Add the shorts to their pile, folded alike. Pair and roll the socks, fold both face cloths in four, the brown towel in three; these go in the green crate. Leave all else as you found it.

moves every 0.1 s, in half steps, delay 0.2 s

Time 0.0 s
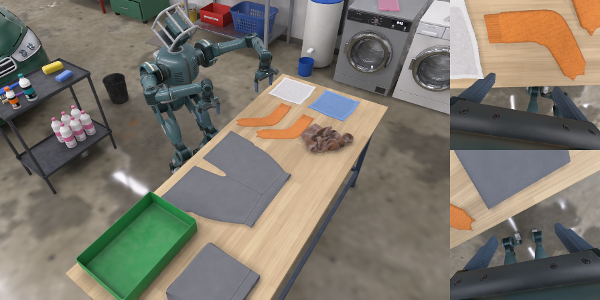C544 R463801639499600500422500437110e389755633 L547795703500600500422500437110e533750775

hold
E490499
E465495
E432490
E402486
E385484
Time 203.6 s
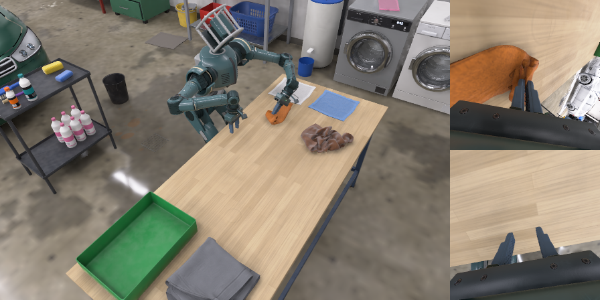C544 R498803612500600500441500419042e423756612 L561827674446573458442432456004e589787771

hold
L501502502500498503500
hold
hold
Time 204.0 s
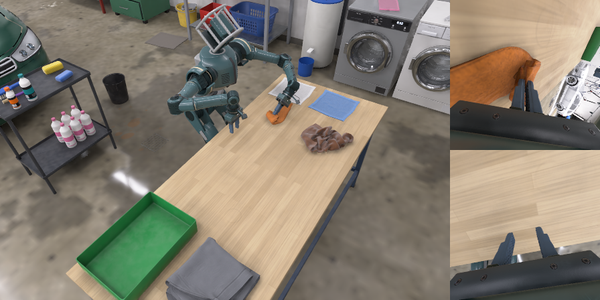C544 R498803612500600500441500419042e423756612 L562828675444567452449426456004e588791776

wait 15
L501502502500500500510
L504502502500500500506
L505502504502500499500
L505500504
L506500505500500497503
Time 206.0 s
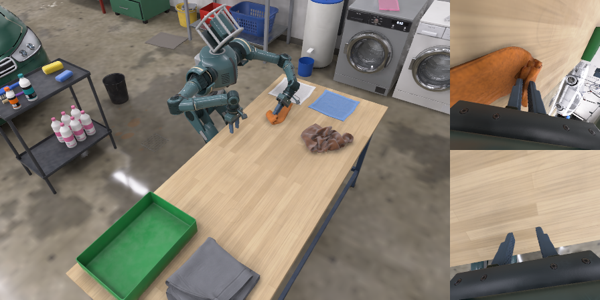C544 R498803612500600500441500419042e423756612 L563829675444567452449426456010e588791776

L508500507500500497504
L510498510504500495500
L515498514505500494500
L516496515505500494500e505482506
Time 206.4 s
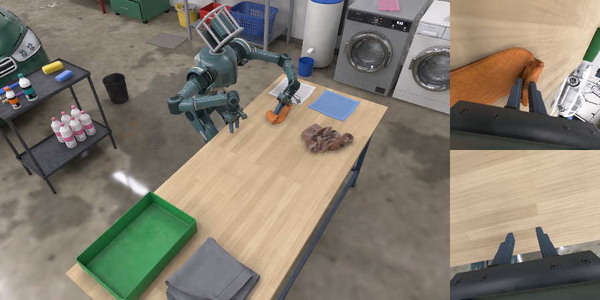C544 R498803612500600500441500419042e423756612 L564829676445569453448427455014e588790777

L516494515505500494503e505480506
L511492512509500491500
L505490506512500486503
L498484501516500481500
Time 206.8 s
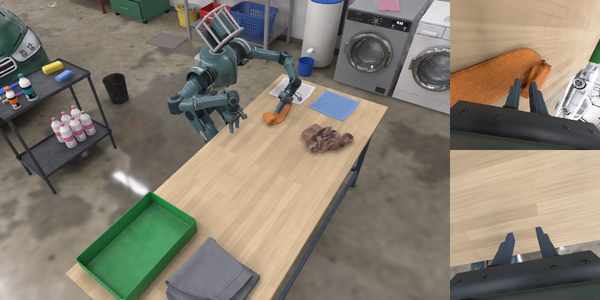C544 R498803612500600500441500419042e423756612 L568827680449573456444432452017e589787779

L497478500519498479503
L497476500521498477500
L498476497519500476503
L498482497519500476500
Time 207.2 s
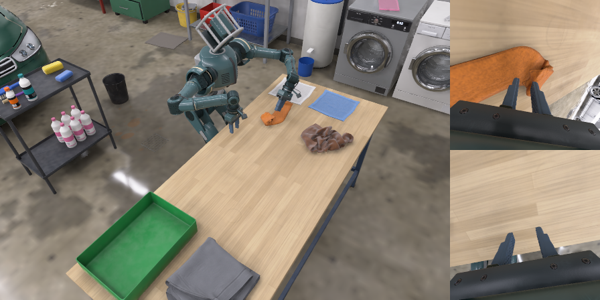C544 R498803612500600500441500419042e423756612 L568823680462586467435450443023e591778773

L495488496521498477500
L491494494521498477500
Re500502500 L487498489521500477504e490462443
L481500484522500476500
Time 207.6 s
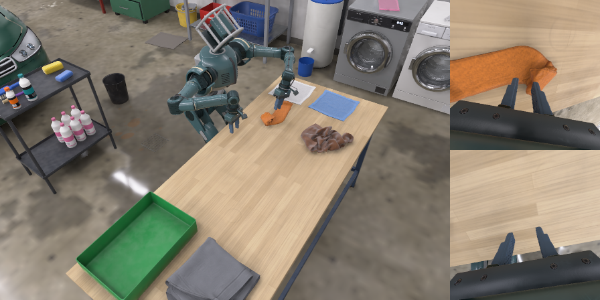C544 R498803612500600500441500419042e423756612 L567820679478596480429471436026e590770764

L477500479519500476500
L473500477519500479500
L472500476519500479504
L469502475517502480500
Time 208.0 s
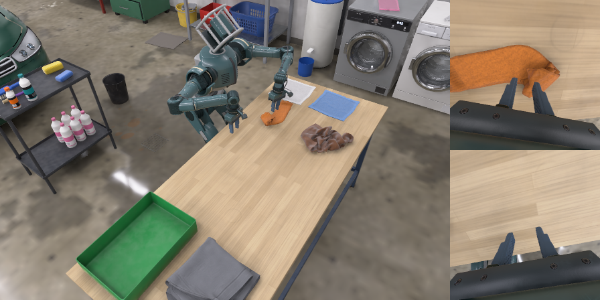C544 R498803612500600500441500419042e423756612 L563820676493600494426491434030e588765753

L471500477516502481500
L482500486509500489500
hold
L503500500500500500500
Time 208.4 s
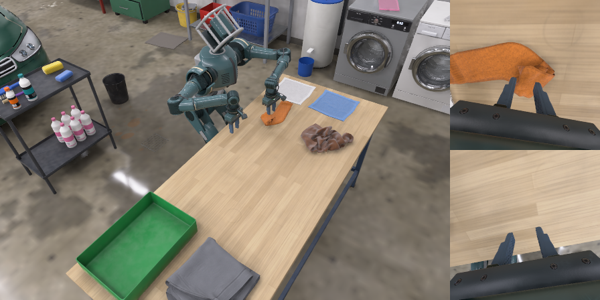C544 R498803612500600500441500419042e423756612 L557820671508599506425510434034e581761738

hold
L497500500
L492500499502504499500
L486502495502510499500
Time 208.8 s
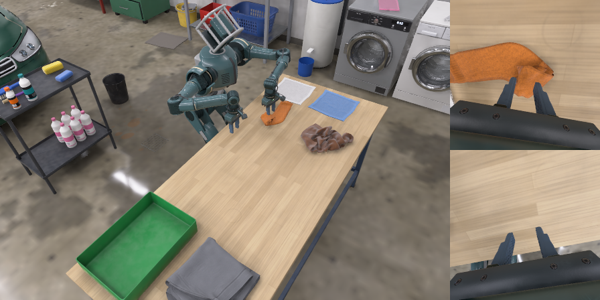C544 R498803612500600500441500419042e423756612 L557820670508599507426511434034e580760737

L484502495502514499500
L484504495502516496500
L484504495502516496500
L482504496502516496500
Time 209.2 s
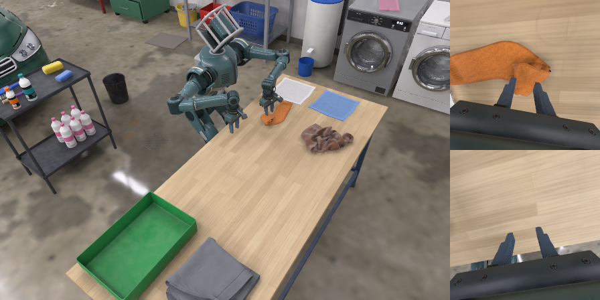C544 R498803612500600500441500419042e423756612 L554820670510599507421512440034e578760735

L482506496502518496500
L485508496502518496500
L486510495503518498500
L489512495503520498500
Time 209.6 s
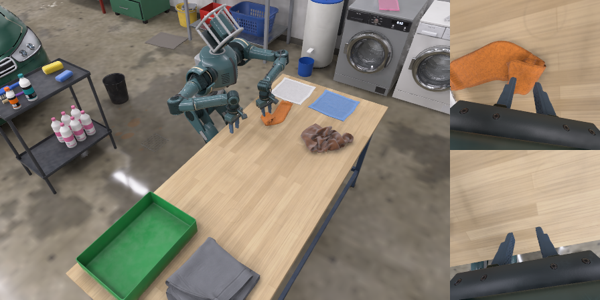C544 R498803612500600500441500419042e423756612 L550822668515599508414517453034e576760731

L490512497502520496500
L492514499500518497500
L497516500500514497500
L500518500500510497500e496500495
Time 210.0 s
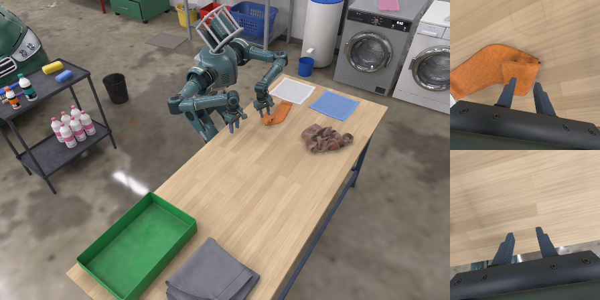C544 R498803612500600500441500419042e423756612 L548824668518598507409519464034e574761729

L500524500502506499500
L500530500
L500534500
L500532500
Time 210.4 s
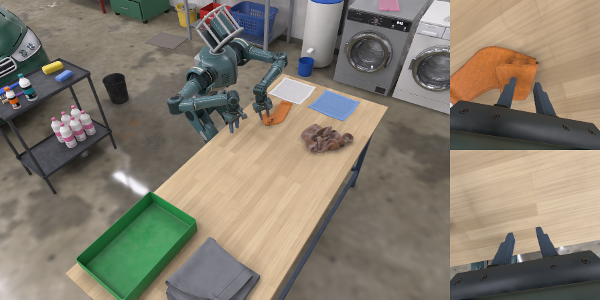C544 R498803612500600500441500419042e423756612 L548829668519598507407521471034e574762728

L500520500
hold
hold
hold
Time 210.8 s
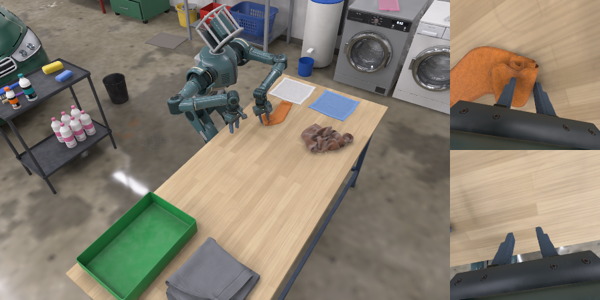C544 R498803612500600500441500419042e423756612 L548834668520598507407521471034e574766728

L500502500498500501495
L503502500498500504490
L504502502498500504500
L504502502498500504497
L504504502499500506500
L504504502499500506497
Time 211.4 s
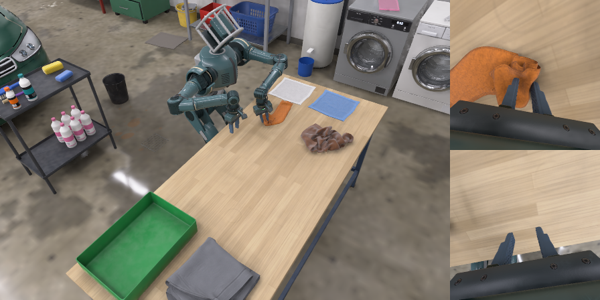C544 R498803612500600500441500419042e423756612 L548834668518598506406519471024e575766729

L504504502498500504500
L504504502498500507495
L506504501499500508500
L504504502497500510495
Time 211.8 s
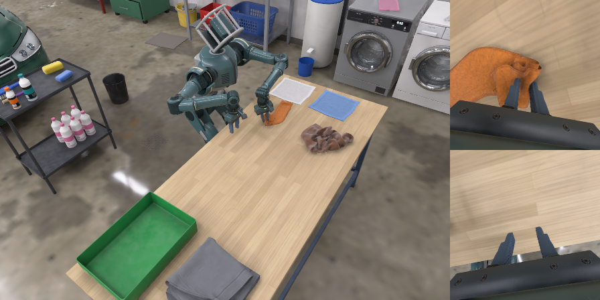C544 R498803612500600500441500419042e423756612 L549834668515599504406515470019e576766731

L504504502497500510500
L504504502497500510495
L504504502499500508495
L503504500499500508500
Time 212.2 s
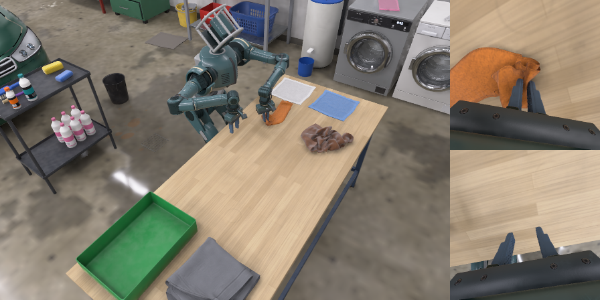C544 R498803612500600500441500419042e423756612 L550834668509600502405509470010e578768734

hold
L501504502
hold
hold
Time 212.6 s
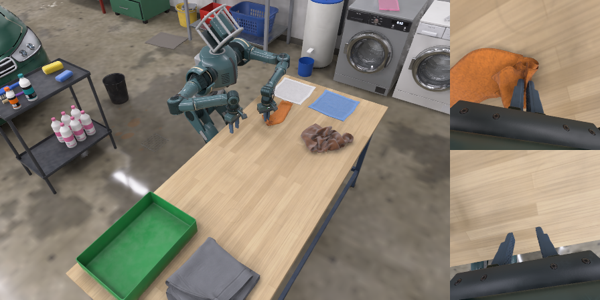C544 R498803612500600500441500419042e423756612 L550834668504600501405504470007e579769736

L501500502500498503500
L504492502498498504500
L505488504498498507500
L505486504498496507500
L504486502498496507500
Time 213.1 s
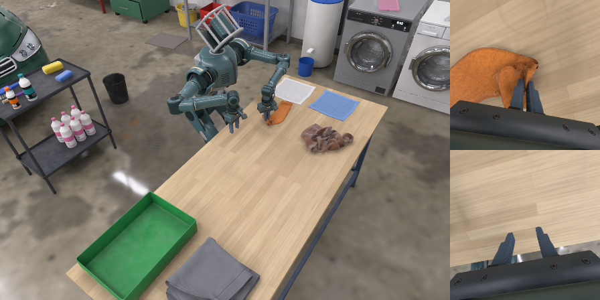C544 R498803612500600500441500419042e423756612 L551833669502600500405502469007e580769737

L506484501498496507500
L507484502498496507500
L508484504498496507500
L508484504497494510500
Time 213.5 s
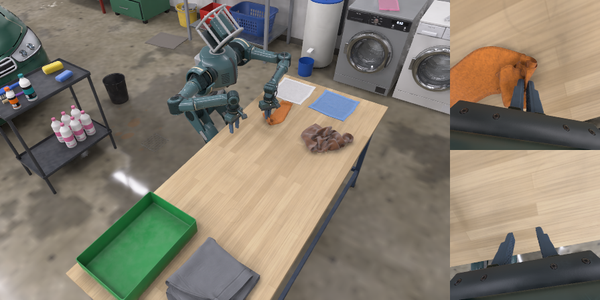C544 R498803612500600500441500419042e423756612 L552830669497600498406497466007e582768740

L509484506495494514500e511498522
L509482506493492515500e514500527
L512482506492492513500e514502529
L513484508495492514500e514506529
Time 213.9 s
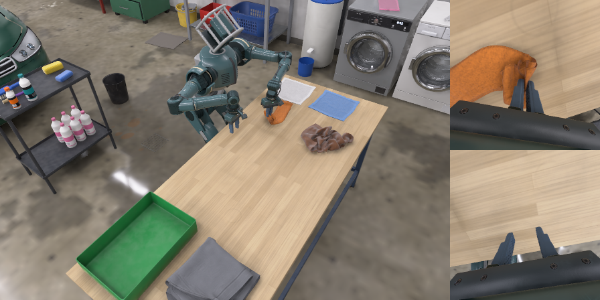C544 R498803612500600500441500419042e423756612 L553826670490599496408489463007e584768744

R500500500 L516484508493490515500e512504531
L516486508493490515500
L517490510493492515500
L517496510492490516500
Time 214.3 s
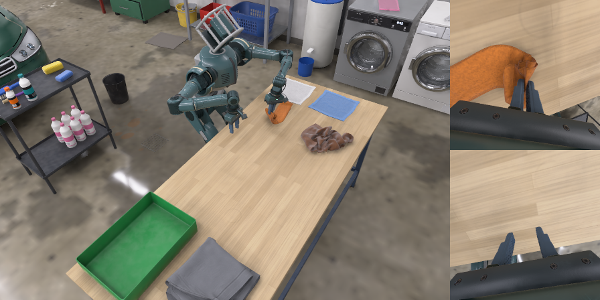C544 R498804612500600500441500419042e423756612 L556822672480597489412477458006e587769750

L517500510492488516500
L518502511490488517500
L519502513487488517500
L521506515489488515500
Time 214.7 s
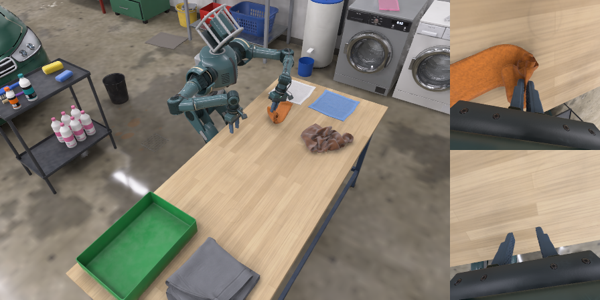C544 R498803612500600500441500419042e423756612 L560821674470594482419465453006e589772758

L521504515489486515500
L519506513490486517500
L519506513490488517500
L517508513489490515500
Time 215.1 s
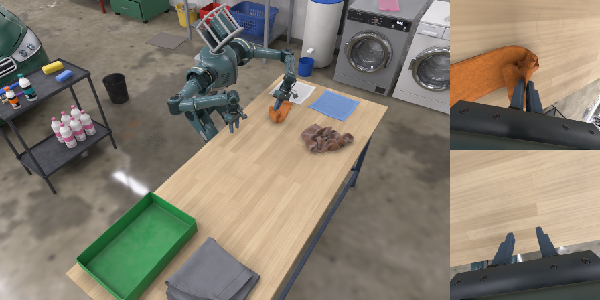C544 R498804612500600500441500419042e423756612 L564822677461587471429452449006e591777768

L515508511488490514500
L514510512488490514500
L513512511489490513500
L511512509489490513500
